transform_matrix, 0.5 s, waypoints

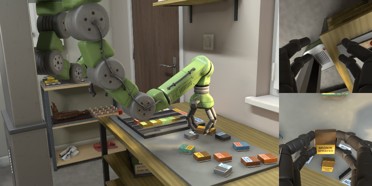R 536 -201 77, 1 0 -100, -49 87 0, 34, tips 19 -25 146, 18 26 146, -18 25 146, -18 -25 146. L 358 444 133, 0 0 -100, 84 -54 0, 58, tips 18 38 147, 18 -37 147, -18 -37 147, -18 36 147. Base. Camera -228 -1062 498, 47 85 -23, 87 -49 -4
right matrix: -0.873 -0.488 0.005 0.536 -0.488 0.873 0.003 -0.201 -0.006 0.000 -1.000 0.077; gripper: 0.034; thumb: 0.019 -0.025 0.146; index: 0.018 0.026 0.146; middle: -0.018 0.025 0.146; ring: -0.018 -0.025 0.146
left matrix: 0.539 0.842 -0.001 0.358 0.842 -0.539 0.001 0.444 0.001 -0.002 -1.000 0.133; gripper: 0.058; thumb: 0.018 0.038 0.147; index: 0.018 -0.037 0.147; middle: -0.018 -0.037 0.147; ring: -0.018 0.036 0.147
base: 0.000 0.000 0.000

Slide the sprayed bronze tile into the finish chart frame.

right matrix: -0.279 -0.960 -0.006 0.484 -0.960 0.279 0.008 -0.077 -0.006 0.008 -1.000 0.078; gripper: 0.019; thumb: 0.019 -0.008 0.140; index: 0.018 0.001 0.138; middle: -0.018 0.001 0.138; ring: -0.018 -0.001 0.138
left matrix: 0.539 0.842 -0.001 0.358 0.842 -0.539 0.001 0.444 0.001 -0.002 -1.000 0.132; thumb: 0.018 0.037 0.147; ring: -0.018 0.037 0.147
